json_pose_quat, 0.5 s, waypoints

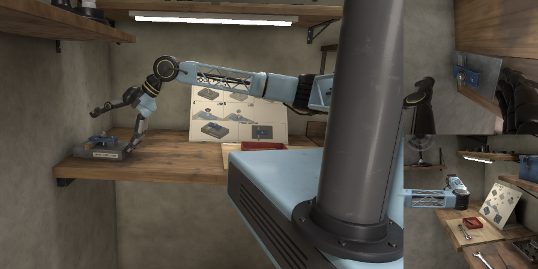R 762 435 91, 19 61 -77, -23 -74 -64, 143, tips 0 -92 176, 30 78 182, 0 74 184, -30 72 184. Base. Camera -250 381 326, 94 -23 -24, -23 -97 4
{"arm": {"position": [0.762, 0.435, 0.091], "rotation": [0.334, -0.930, 0.144, -0.052], "gripper": 0.143, "thumb": [0.000, -0.092, 0.176], "index": [0.030, 0.078, 0.182], "middle": [0.000, 0.074, 0.184], "ring": [-0.030, 0.072, 0.184]}, "base": [0.000, 0.000, 0.000]}

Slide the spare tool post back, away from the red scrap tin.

{"arm": {"position": [0.743, 0.361, 0.124], "rotation": [0.335, -0.928, 0.146, -0.071], "gripper": 0.152, "thumb": [0.000, -0.092, 0.175], "index": [0.030, 0.090, 0.178], "middle": [0.000, 0.090, 0.179], "ring": [-0.030, 0.090, 0.179]}, "base": [0.000, 0.000, -0.001]}
